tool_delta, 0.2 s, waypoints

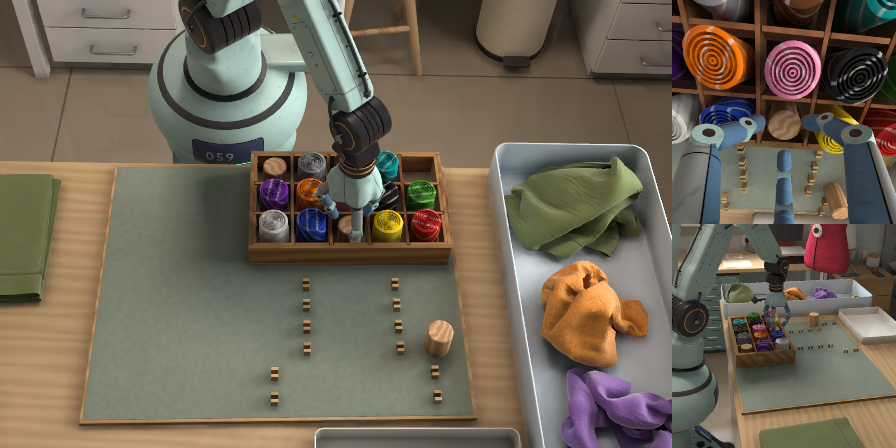R 88 1288 944, 0 100 0, 92 0 -39, 49, tips 0 -33 146, 28 16 146, -28 16 146. Base. Camera 2206, 4 81 59, 100 -5 0

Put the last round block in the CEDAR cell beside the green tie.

R494510463500500506504t500497500i503502500m497502500 B500500500
